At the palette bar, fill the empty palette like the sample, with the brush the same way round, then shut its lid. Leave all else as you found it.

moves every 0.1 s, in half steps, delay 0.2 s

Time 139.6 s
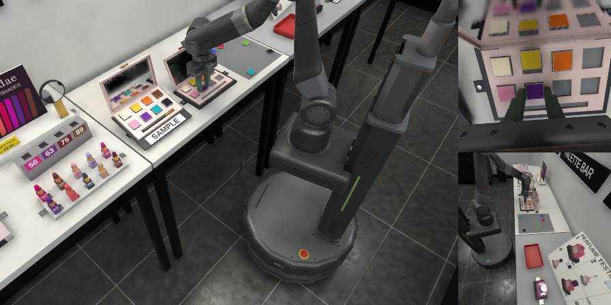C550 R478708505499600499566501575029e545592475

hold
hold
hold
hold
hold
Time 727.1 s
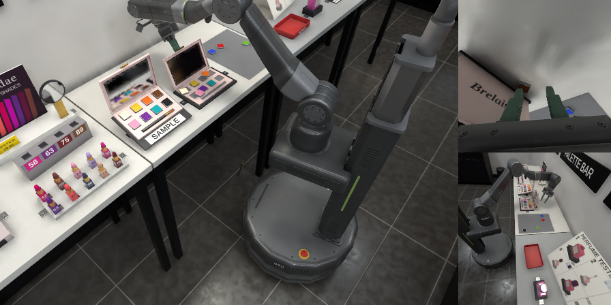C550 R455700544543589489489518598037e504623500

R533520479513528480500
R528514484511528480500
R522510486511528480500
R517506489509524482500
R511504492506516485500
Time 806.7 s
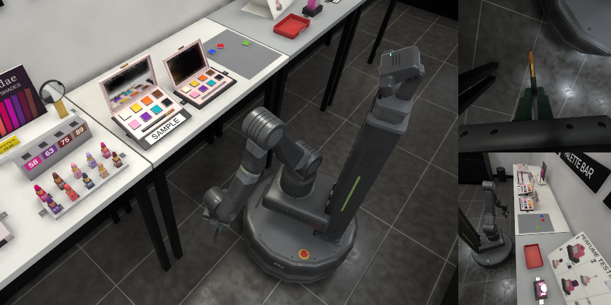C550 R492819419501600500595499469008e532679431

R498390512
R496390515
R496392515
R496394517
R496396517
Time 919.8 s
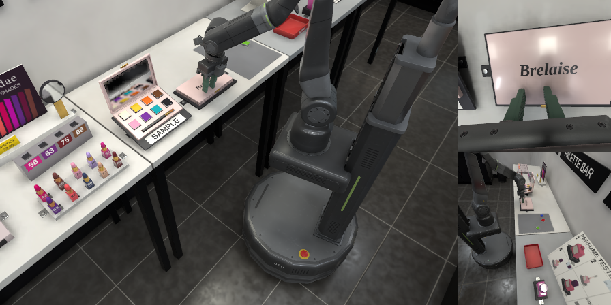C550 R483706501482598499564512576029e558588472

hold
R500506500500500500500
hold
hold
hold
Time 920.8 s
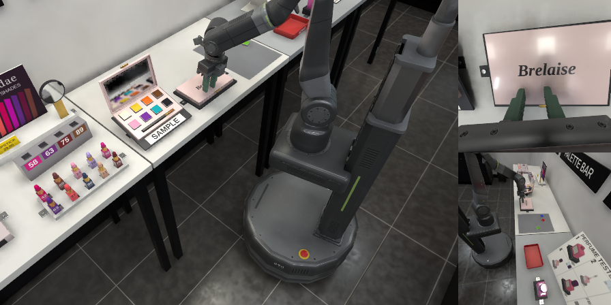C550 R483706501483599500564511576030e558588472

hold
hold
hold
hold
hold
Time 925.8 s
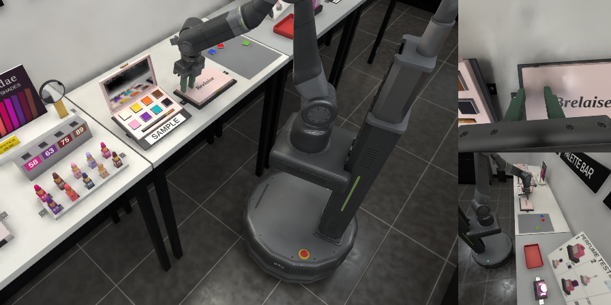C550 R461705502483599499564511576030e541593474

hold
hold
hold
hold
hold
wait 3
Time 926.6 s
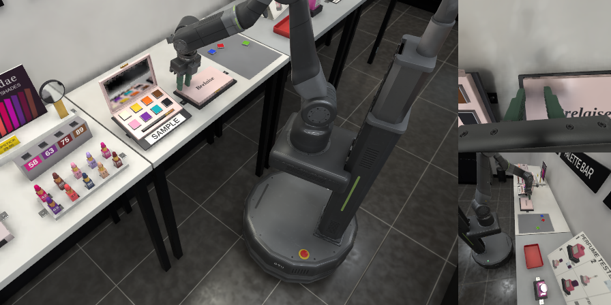C550 R460706503483599500564511576030e539594475

hold
hold
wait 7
R502492500
R502486500
R500488502
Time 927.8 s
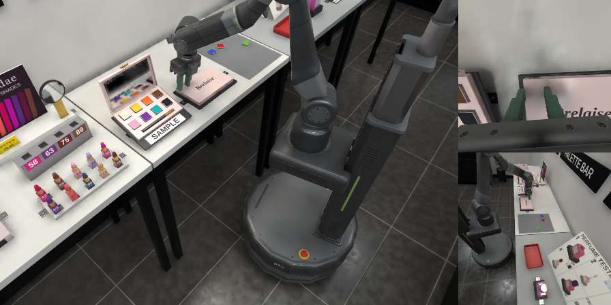C550 R460705503483599500564511576030e540594475

hold
hold
R504498497
R522500483
R543504463
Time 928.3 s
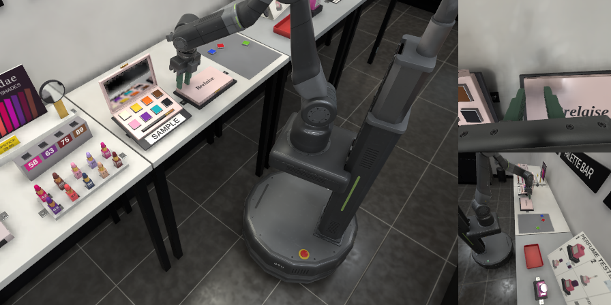C550 R460704503483599500564511576030e540593475

R556506453
R554508455
R541506465
R529502477
R515500490
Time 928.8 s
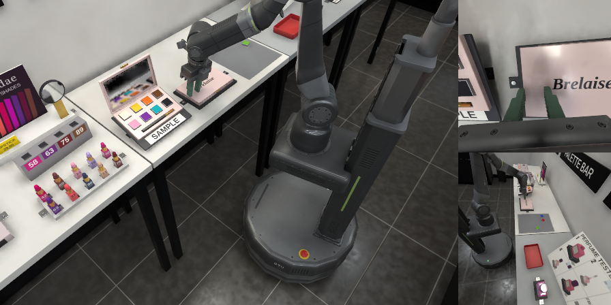C550 R471706493483599500564511576030e550590471

hold
hold
R502496500
R502494500
R500494500
R500492500
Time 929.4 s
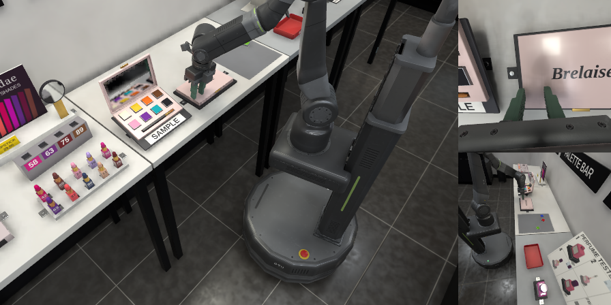C550 R473705492483599500564511576030e552589470

R500488500
R500484500500500500540
R502478500500500498540
R502472500499500496540
R502452500501500494540
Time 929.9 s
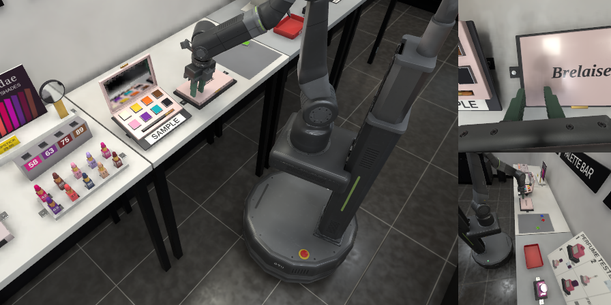C550 R473702492483599500564511576030e554589470

R504434497501500492540
R516420487501500492524
R529418477501500492500
R542430467500500490500
R545446463500500490500
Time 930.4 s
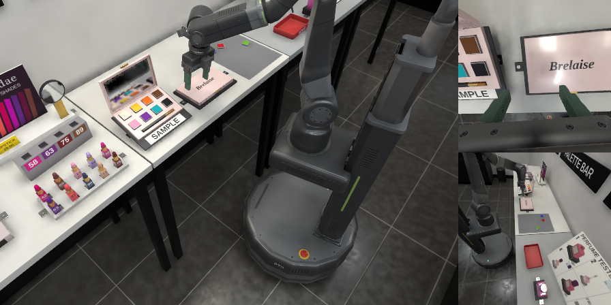C550 R475687490489599500564507576080e563587469

R541460465500500490500
R534468471501500492500
R523478480501500492500
R514486488499500494500
hold
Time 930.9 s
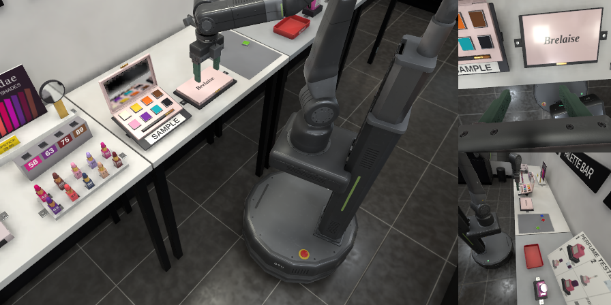C550 R485675482497600501565501576080e573586468

R502498500
hold
hold
hold
hold
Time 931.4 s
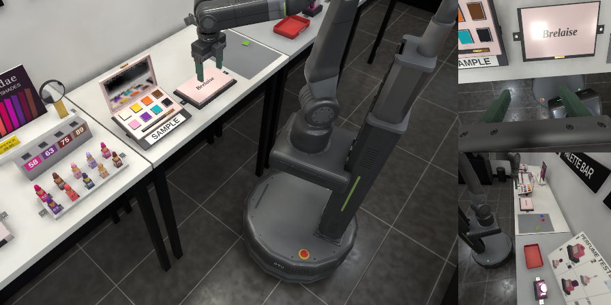C550 R486673480500600501565500576080e574586468

hold
hold
hold
hold
hold
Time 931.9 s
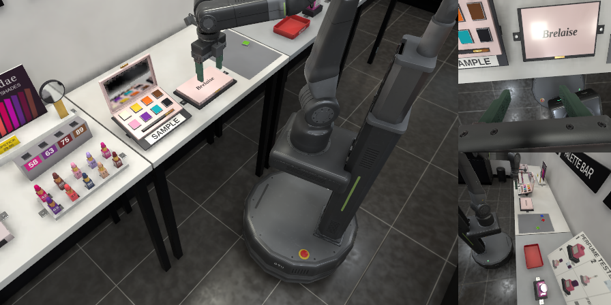C550 R486673480500600501565500576080e574586468

done
